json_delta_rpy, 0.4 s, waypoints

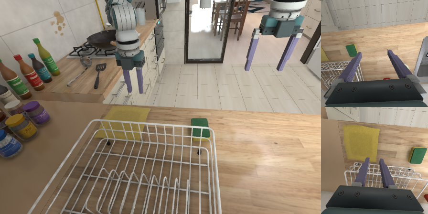R 354 -231 189, 0 -7 -100, 1 100 -7, 30. L 303 180 254, 0 0 -100, 0 100 0, 80. Camera 792 -32 507, -73 -19 -66, -17 98 -9

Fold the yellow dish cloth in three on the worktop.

{"right": {"position": {"x": 0.1, "y": 0.5, "z": -104.0}, "rotation": {"roll": 0.1, "pitch": -0.1, "yaw": 0.0}}, "left": {"position": {"x": 0.4, "y": 0.0, "z": -103.2}}}
